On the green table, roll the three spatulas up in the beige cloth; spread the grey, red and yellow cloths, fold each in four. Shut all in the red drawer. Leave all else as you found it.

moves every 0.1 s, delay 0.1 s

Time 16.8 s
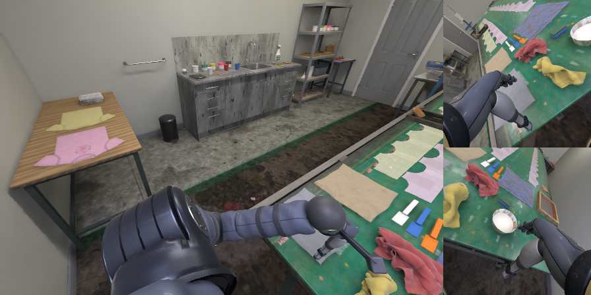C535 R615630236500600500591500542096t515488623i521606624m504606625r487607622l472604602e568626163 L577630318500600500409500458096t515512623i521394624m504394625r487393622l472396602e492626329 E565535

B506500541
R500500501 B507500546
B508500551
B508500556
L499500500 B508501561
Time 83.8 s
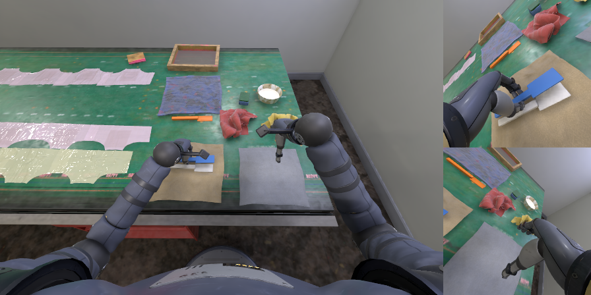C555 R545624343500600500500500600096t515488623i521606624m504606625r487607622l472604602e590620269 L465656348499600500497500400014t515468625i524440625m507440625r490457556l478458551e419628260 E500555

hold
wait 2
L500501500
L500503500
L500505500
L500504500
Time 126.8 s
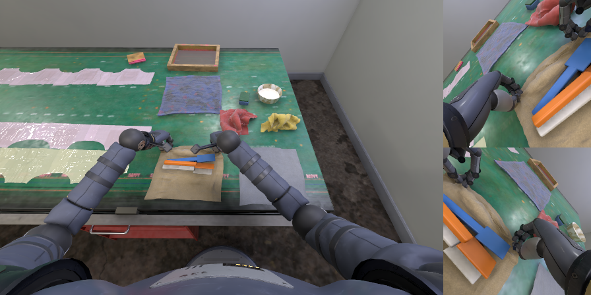C555 R494659359500600500474500597000t518550620i523564625m506557624r490543556l478542551e557624279 L442660361500600500474500403000t515448620i523440625m506438623r490457556l478458551e399617267 E500555

R501491502m500492496 L499492501t503491496i499509497
R500491502e505495507 L499492501i499510497m500504499
R501492501e508494509 L499492500t502491496
R502493501e507495508 L499492500t502490496
R501494501e504497506 L499493501i498509497m500503499
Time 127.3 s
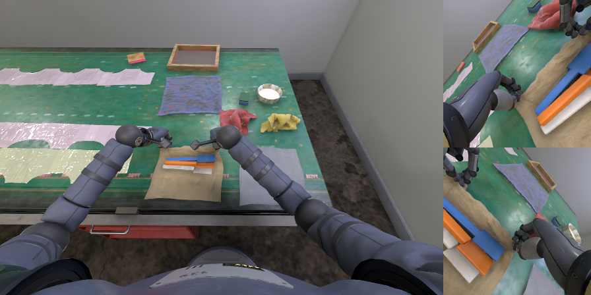C555 R495654360501600500474500597000t518550620i523563625m506557624r490543556l478542551e559622283 L441655362500600500474500404000t515446620i524441625m506439623r490457556l478458551e398616268 E500555

R500495501 L499495501t502491496
R500497501 L499497501t502491496
Li498510496
R501500500500501500500 Lm500504498
R501500500
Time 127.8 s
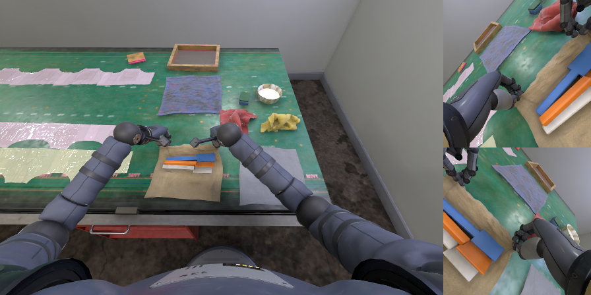C555 R495653361501600500475500597000t518550620i523563625m506557624r490543556l478542551e560621284 L441653362500600500474500404000t515445620i525441625m506439623r490457556l478458551e398615268 E500555

Lt502491495
hold
L500500499m500504499
R500498499 L500498498
R501496497502500501500 L499496497502500500500
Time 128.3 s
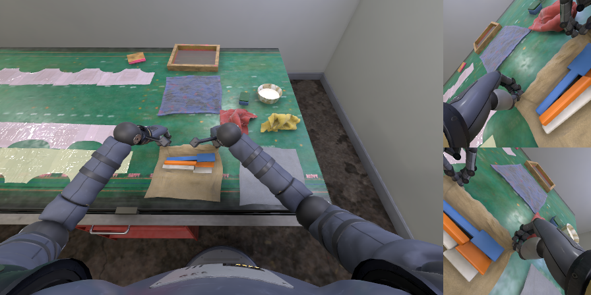C555 R495653361501600500475501597000t518550620i523563625m506557624r490543556l478542551e559621284 L441653362500600500474500404000t515446620i525441625m506440623r490457556l478458551e398615268 E500555

R501495496504499501500 L498495496504500499500
R502494494505499501500 L498494494504500499500
R502494494505500502500 L498493493504500499500
R502495494504500502500 L498494493505500499500
R502496494504500501500 L498495493505501499500
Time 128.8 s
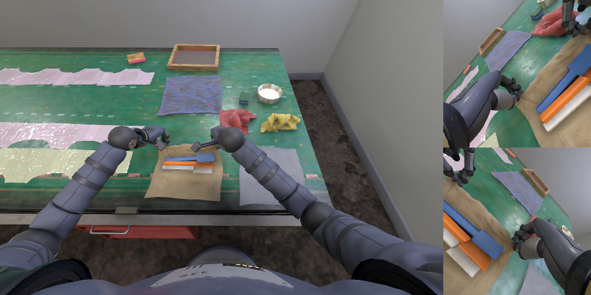C555 R495650358498600507474492596000t518550620i523564625m506557624r490543556l478542551e562623281 L440650359502600507474507404000t515446620i525441625m506440623r490457556l478458551e395615264 E500555

R502497493504500501500 L498496492505501499500
R502498493505500501500 L498498492504500499500
R502499492505500501500 L498499492504499499500
R502499492504500501500 L498499492504500499500
R502500492504500501500 L498500492504500499500
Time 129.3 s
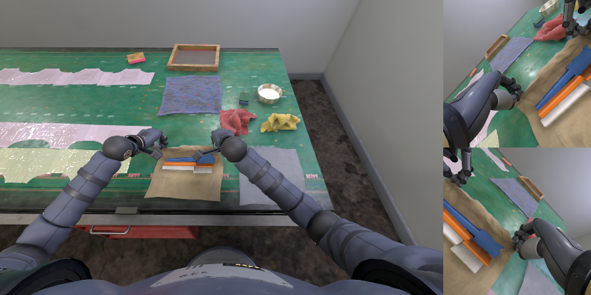C555 R496648355496599516474483595000t518550620i523564625m506557624r490543556l478542551e565625276 L440648355504599516474516405000t515445620i525441625m506440623r490457556l478458551e392615256 E500555

R502500493504500501500 L498500492504500499500
R502500492504500501500 L498500491504500499500
R502500491504501501500 L498500490504500499500
R502500491504501501500 L498500491504500499500t502491496
R502501492503500501500 L498500492503500499500
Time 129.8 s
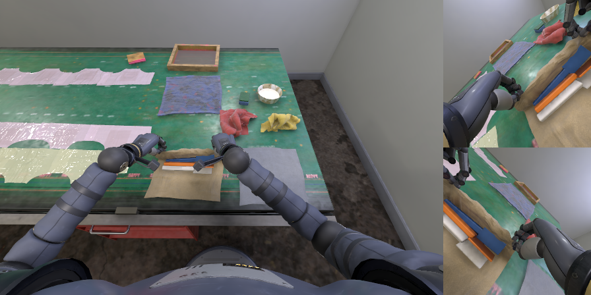C555 R496648350493597524475476594000t518550620i523564625m506557624r490543556l478542551e568628270 L439648351506597523474524407000t515445620i525441625m506440623r490457556l478458551e390615248 E500555

R502501494502500500500 L498501494502499500500
L498501497
Ri499492498 L498501499501500500500
R501501500
hold
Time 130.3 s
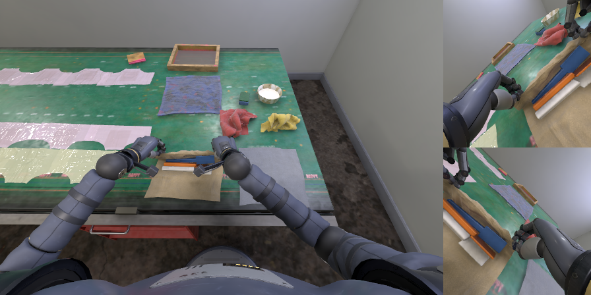C555 R496648348493596526475473593000t519550620i523564625m506556624r490543556l478542551e569629267 L439648349507596527474528407000t515445620i525440625m506440623r490457556l478458551e390615244 E500555

R501500500
hold
R501500499501500500500 L499500499
R501500496 L499500496
R501501494502501500500 L499500493502499500500
R501501492503501501500 L499500492503499500500
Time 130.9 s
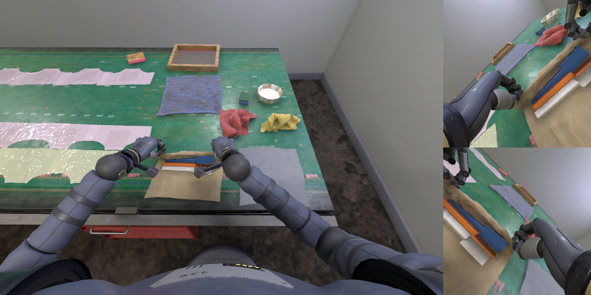C555 R496648347493596527475472593000t519550620i523564625m506556624r490543556l478542551e569629266 L439648348507596527474528407000t515445620i525440625m506440623r490457556l478458551e390615243 E500555

R501501491503500501500 L499501491502500499500
R501501492502500501500t499510496 L499501492502500499500
R501501493502500500500 L499502492503500500500
R501502492503500500500 L499502492503500500500
R501502491503500501500i499491497m500492496e506501491 L499501492502500499500
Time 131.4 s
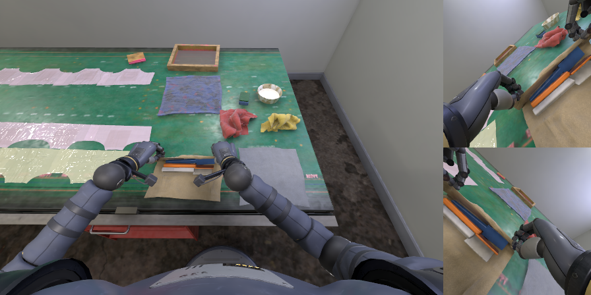C555 R496648343491594532476466591000t519551621i523564625m506556624r490543556l478542551e571630259 L439648343508594532475533409000t515445620i525440625m506440623r490457556l478458551e390615235 E500555

R501502491503500501500e506500492 L499501492502500499500
R501503492503501501500 L499503491503499500500
R501504493503501500500t498510495 L499504492503499500500
R501504492503500500500 L499504492503500499500
R501504492503500501500 L499505492503500499500
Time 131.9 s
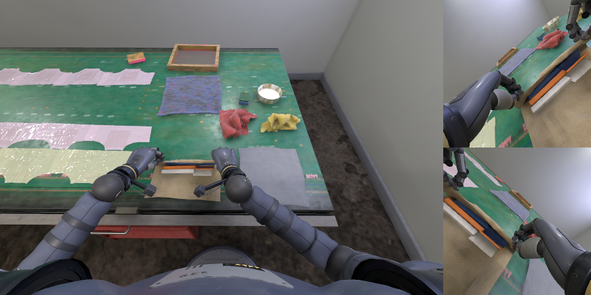C555 R496650339490592538477461589000t519551621i524564625m507557624r490543556l478542551e573631255 L439649339509593537476538411000t515445620i525440625m506440623r490457556l478458551e392616229 E500555

R501504494502500501500 L499505493502500499500
R501504495502500500500 L499503495502500500500
hold
hold
L500501500
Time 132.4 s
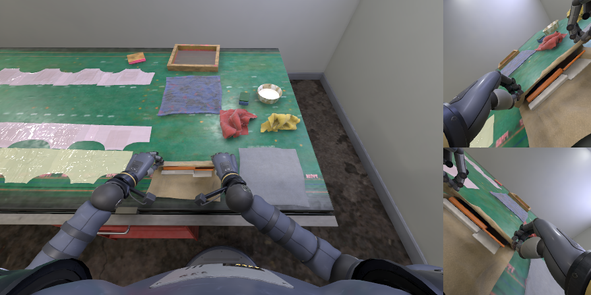C555 R496651336489590541477457587000t519551621i524564625m507557624r490543556l478542551e574631251 L439651337510591541476542412000t515445620i525440625m506440623r490457556l478458551e393615224 E500555

hold
hold
R501501499499500500500 L499501498
R501502497 L499502497499500500500
R501503496498500500500 L500503496498500500500
R501503496498500499500 L500504495498500500500
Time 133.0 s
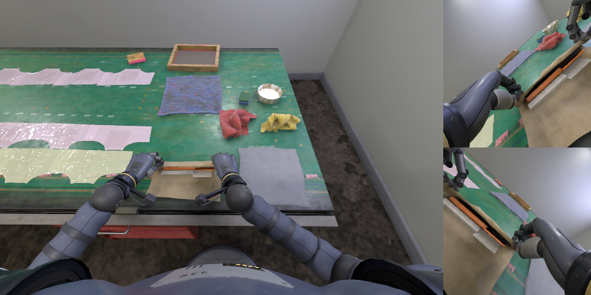C555 R496651336489591541477458588000t519551621i524564625m507557624r490543556l478542551e574631251 L439651336511591540476542412000t515445620i525440625m506440623r490457556l478458551e393615224 E500555

R501503496497500499500 L500505494498500500500
R501504495497501499500 L500505495497500500500
R501504496497501499500 L500505496497500501500
R500505496 L499505496497500501500
R500505497498500499500 L499505496497499501500
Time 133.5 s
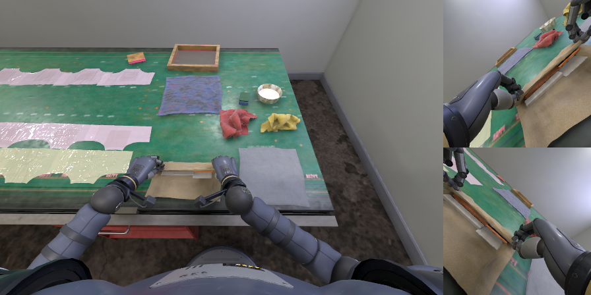C555 R496653333491593536477463590000t519551621i524564625m507557624r490543556l478542551e574632250 L440653333510593536476538411000t515445620i525440625m506440623r490457556l478458551e392615223 E500555

R501505496497500499500 L500505496497499501500
R501505497497500499500 L500506497497500501500
R501506497497500499500 L499507498497500501500
R500506498497500500500 L499506498497500500500
R501505499498500500500 L500505498498500500500
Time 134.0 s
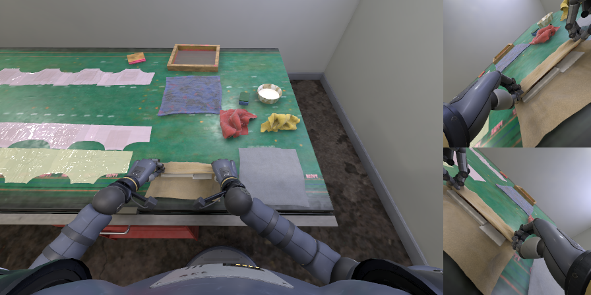C555 R496656331492594532476467591000t519551621i524564625m507557624r490543556l478542551e573632249 L439656331508594532475533409000t515445620i525440625m506440623r490457556l478458551e392615223 E500555

R501503500
R501502500499500499500
L499501500
L499501500499500500500
hold
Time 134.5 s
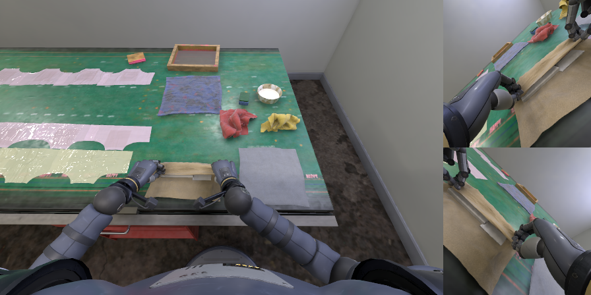C555 R496657330492595530476469592000t519551621i524564625m507557624r490543556l478542551e573632250 L440657331508595530475532408000t515445620i525440625m506440623r490457556l478458551e392615223 E500555

hold
R501501499 L499501499
R501501497499500500500t497502498i499495498m499497498r500500501l500499501 L499501498499500501500t501500499i498506498m500500499r500501502l501501501
R501501496498500499500t496485503i500502500m500507501r500497503l501498503 L498500497498500501500t500518504i498496500m501493501r500501503l501501504
R501501497498500499500t496472504i500508501m500516501r500498506l500499505 L498500496498500501500t500532504i499488500m501488502r500502508l500501505
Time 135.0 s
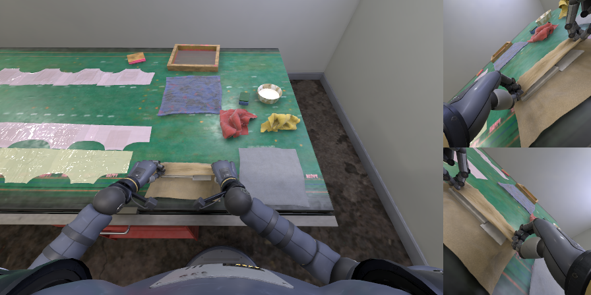C555 R496657330492595529476469592000t519551621i524564625m506557624r490543556l478542551e573632249 L440657330508595529475531408000t515445620i525440625m506440623r490457556l478458551e392615223 E500555

R500500497498500500500t496470504i500510501m500517501l501498507 L499500496498500501500i500487500m501489502r500501505l500501504
R500499496t499481501m500510500r500500503 L500500497498500500500t500520501i500490500m500493501
R500499496499500499500t500493500r500500502 L499500497498500500500r500500502l500500502
R500500496498500499500r500500502 L499500496t500504500l500500502
R500500497r500500502 L500500496498500500500r500500502
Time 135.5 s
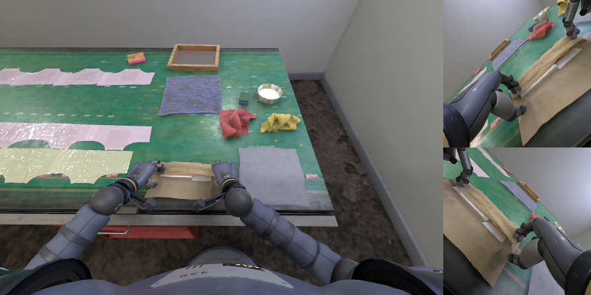C555 R496658328493596526475473593038t515520624i523573625m506573625r490540563l479539559e573632249 L439657328507596526475527407037t515479624i524427625m506427625r490459563l478460557e390613223 E500555

R500500497499500500500r500500502 L500500497498500501500
R501500496498500499500r500500502 L500500497r500501501l501500501
R500500496 L499500496499500500500r500501501
R500499498 L499500497499500500500l500501501
Ll500501501
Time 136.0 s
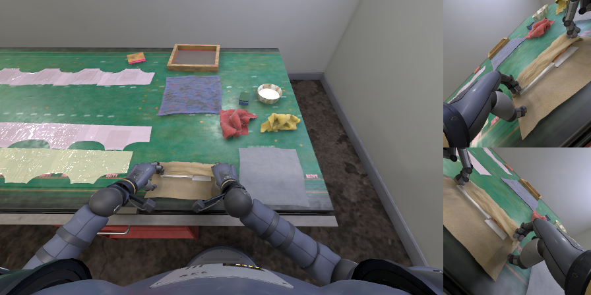C555 R496658326494597524475476594038t515520624i523574625m506573625r490540566l479539559e573632248 L438657326506597524475524406039t515480624i523427625m506427625r490459565l479460559e390612222 E500555

hold
hold
R499500498498500500500 L500499499498500500500
R498500494496500499500e498500504 L499499497496500501500
R497499492494501499500 L499499495494500502500
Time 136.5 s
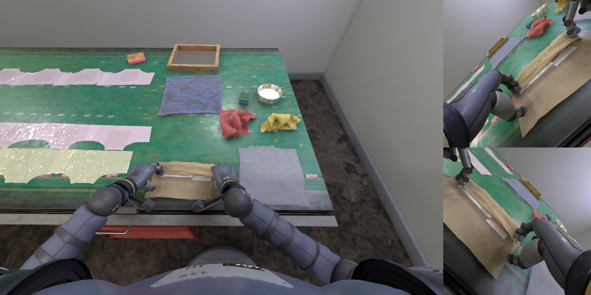C555 R496657325494597522475478594038t515520624i523574625m506573625r490540566l479539559e572632248 L438657326506598521474522406039t515480624i523427625m506426625r490460566l478461560e389612223 E500555

R497499491493500498500 L499499494493500502500
R497499490493500498500 L499499494493500502500
R496499489493500498500 L498499493493500502500
R496499489492500498500 L498499493493500502500
R497499490492500498500 L498499493493500502500
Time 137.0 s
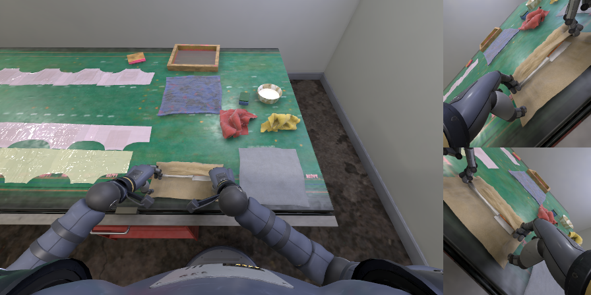C555 R494657319498600509475491596038t515520624i523574625m506573625r490540566l479539559e569632250 L437657321502600508474509404039t515480624i523427625m506426625r490460566l478461560e386610226 E500555

R498500492494500499500 L499499495494500501500
R498500494496500499500 L499499496495500501500
R499499496
L500500499
hold
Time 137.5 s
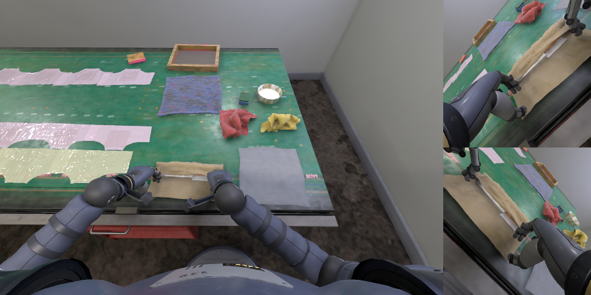C555 R493657315500600500475500597038t515520624i523574625m506573625r490540566l479539559e566633250 L436657319500600500474500403039t515480624i523427625m506426625r490460566l478461560e385609229 E500555

hold
R498497503499499501500 L503496502499502499500
R496493505498497502500 L506492504498503498500
R494490509497496502500 L508490507498504498500
R493488512497496502500 L509488510497504497500
R491488512496496503500 L510489511496504497500
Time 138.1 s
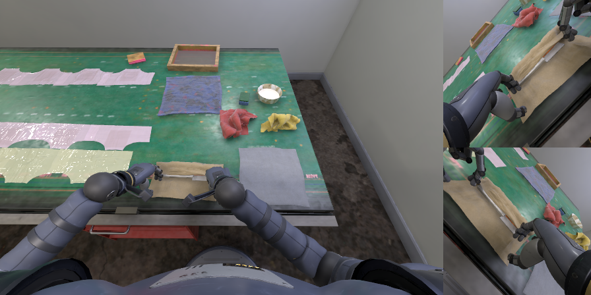C555 R492654317498600498471502596038t515520624i523574625m506573625r490540566l479539559e564633254 L439654321502600498470499405039t515480624i523427625m506426625r490460566l478461560e384609233 E500555

R491491513496495503500e499495524 L511491511496505497500
R492495513497496502500e505492529 L511494512497505497500
R493498514497496502500e502493524 L511498514497504498500
R492499517496496502500 L511499516497504498500
R490499518496496502500 L512500517497504498500
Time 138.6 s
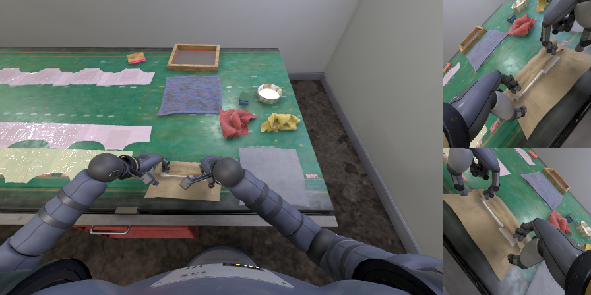C555 R486650325494599490462507592038t515520624i523574625m506573625r490540566l479539559e562629268 L445650328507599490461493408039t515480624i523427625m506426625r490460566l478461560e386612248 E500555

R490500517497496502500 L511501517496504499500
R492502516498497501500 L509501516497503499500
R496504512498498501500 L506503512
R498506507 L503506507
R499509502 L500509503500500500500
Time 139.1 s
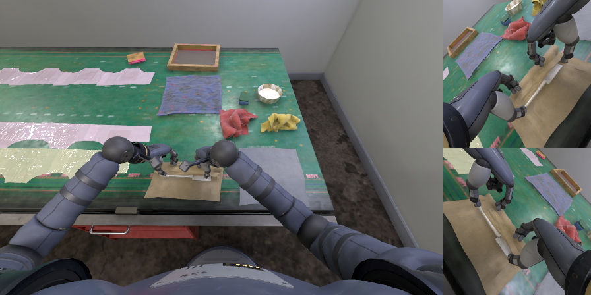C555 R483651332492598484457511590038t515520624i523574625m506573625r490540566l479539559e559627274 L450650335508598485456490411039t515480624i523427625m506426625r490460566l478461560e391614256 E500555

R500510500 L500510501
R501507500 L500507500
hold
R500501500
hold
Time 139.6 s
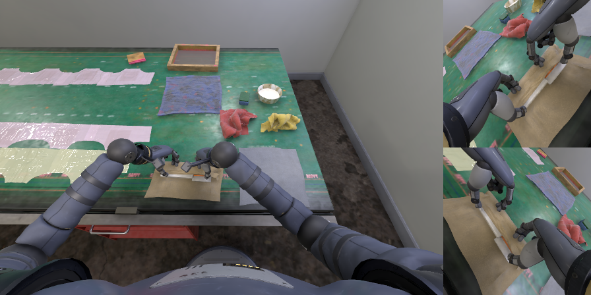C555 R482654333492598484457511590038t515520624i523574625m506573625r490540566l479539559e559627273 L450654336508598485456490411039t515480624i523427625m506427625r490460566l478461560e392615256 E500555

hold
R500500499 L500501499
R500501498 L500501497
R500502496i501499500 L500501495
R500502495501500500500 L500501494
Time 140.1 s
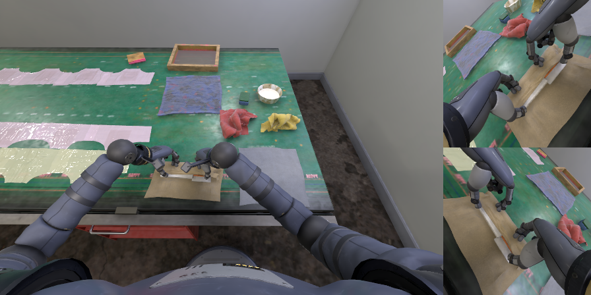C555 R482655333492598484457511590038t515520624i523574625m506573625r490540566l479539559e559627273 L450655336508598485456490411039t515480624i523427625m506427625r490460566l478461560e391615256 E500555

R500502494 L500501494
R500502494m500500501 L500501494
R500502494 L500501494
R501502494 L500501494
R501502494i499500500 L500500494
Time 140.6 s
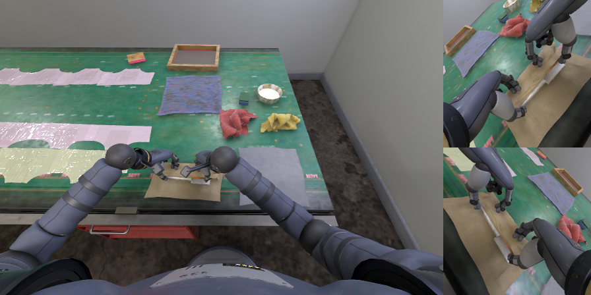C555 R482655330491599486457509590038t515520624i524573625m506573626r490540566l479539559e560628271 L450655332508598485456490411039t515480624i523427625m506426625r490460566l478461560e390614253 E500555

R500501495 L500500494
R500501495 L500500494
R500501495 L500500494
R501501495 L500500495
R501501496m500500499 L500500496
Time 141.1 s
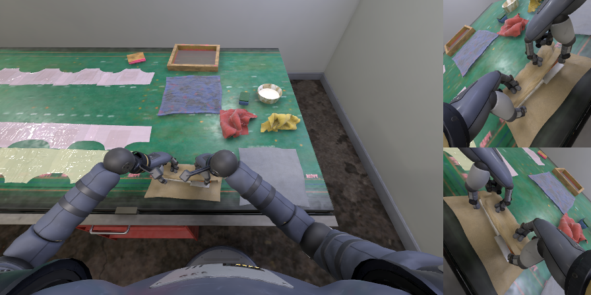C555 R482655328491599485457510590038t515520624i523573625m506574626r490540566l479539559e560629269 L450655329508599485456490411039t515480624i523427625m506426625r490460566l478461560e389614250 E500555

hold
hold
hold
hold
R500500500499500499500t500501500i500499500m500500501 Lm500501500
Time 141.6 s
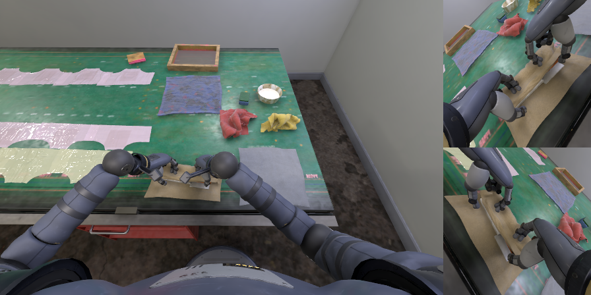C555 R482655327492599485457510590038t515520624i523573625m506574625r490540566l479539559e561629268 L450655328508598485456490411039t515480624i523427625m506426625r490460566l478461560e389614249 E500555

R499500502498500499500t500505500i500495500m500496501 L501500501498501501500t500496500i500504500m500505500
R498500503496499498500t500505500 L502500503496501502500
R498500504495499498500t500505500i500495500m500495500 L502500504495501502500t500496500i500504500m500505500
R498501505495499498500t500505500i500495500m500495500 L502500505495501502500t500496500i500504500m500505500
R498501504495500498500t500504500i500495500m500495500 L502500504495501502500i500504500m500505500
